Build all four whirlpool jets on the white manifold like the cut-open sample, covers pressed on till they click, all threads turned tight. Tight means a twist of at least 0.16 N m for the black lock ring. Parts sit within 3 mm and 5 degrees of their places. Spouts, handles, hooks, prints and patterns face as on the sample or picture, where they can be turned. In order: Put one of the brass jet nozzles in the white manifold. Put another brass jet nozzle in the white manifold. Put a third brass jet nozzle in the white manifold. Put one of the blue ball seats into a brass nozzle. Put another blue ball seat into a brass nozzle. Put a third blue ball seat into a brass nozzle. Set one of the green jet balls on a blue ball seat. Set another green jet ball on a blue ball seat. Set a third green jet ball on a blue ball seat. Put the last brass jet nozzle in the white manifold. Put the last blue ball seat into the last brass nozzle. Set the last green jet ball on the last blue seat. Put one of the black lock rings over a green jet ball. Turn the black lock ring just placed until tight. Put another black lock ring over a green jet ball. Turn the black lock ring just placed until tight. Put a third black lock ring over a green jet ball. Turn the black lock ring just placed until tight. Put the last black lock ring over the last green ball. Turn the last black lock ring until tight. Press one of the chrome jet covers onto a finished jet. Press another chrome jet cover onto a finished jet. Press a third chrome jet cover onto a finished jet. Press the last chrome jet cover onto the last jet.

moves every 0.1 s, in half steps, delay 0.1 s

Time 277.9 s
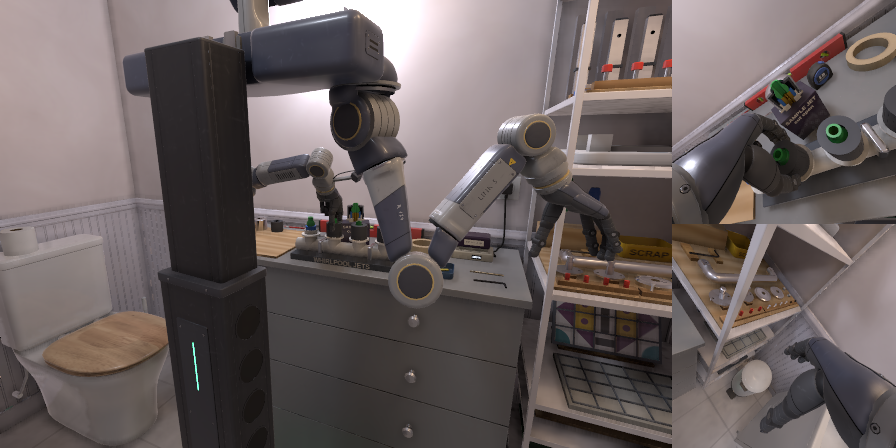C514 R607549402499600500600501503096t515488623i521606624m504606625r487607622l472604602e535558393 L498566523500600500465500406048t515487624i524425626m506424625r490460566l479461559e418529531

L496498497500584500500t501480497i499509498m500510498l501500497e407460511
L497498499499586498500i499510498m500509498r500500497l501499497
L496498500499586498500t500481497i499511498m500511498r500500497l501499498e420446505
L496500500500588500500r500500497l500500498
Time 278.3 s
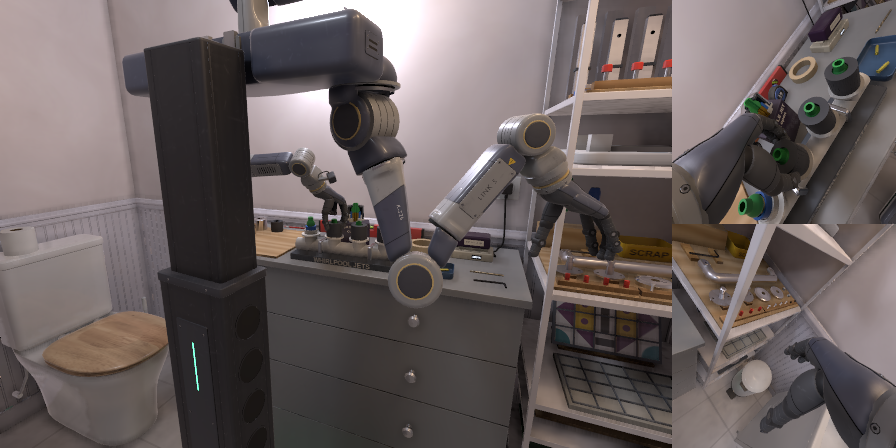C514 R606549402500600500600500503096t515488623i521606624m504606625r487607622l472604602e535558393 L498566523499600500420499440045t516485624i524425625m506424625r490460563l479460556e404522533

L496500497500588500500r500500497l500500498
L496500497499580498500
L495500498497572499500t496481497m500509497r500499497l500499498e497442513
L496498497498566501500
